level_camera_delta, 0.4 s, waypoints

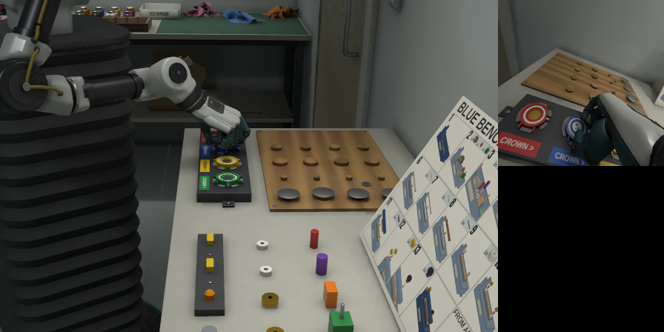R -39 524 1339, 8 96 28, 99 -6 -9, 10, tips 17 29 106, 18 64 108, 7 44 69, -10 41 61, -22 41 55. Base. Camera 551, 1 39 92, 100 -2 0

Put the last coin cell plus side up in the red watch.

R536486482495491500501t500500500i500500500m500499504r500500502l500500502 B500500500
